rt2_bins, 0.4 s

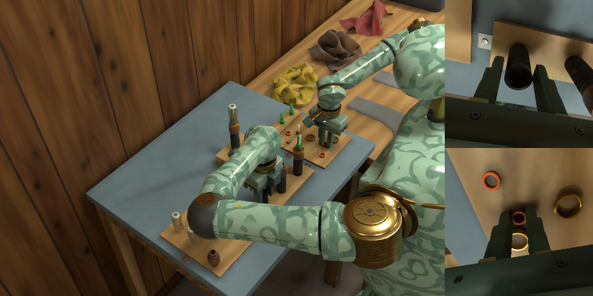R 417 -244 13, 0 0 -100, 100 -1 0, 17. L 418 80 61, 0 0 -100, -2 -100 0, 37. Base. Camera -116 784 1097, 50 -52 -69, -77 -63 -8

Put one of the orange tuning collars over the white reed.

0 128 130 145 128 128 128 255 128 128 143 128 128 128 170 128 128 128
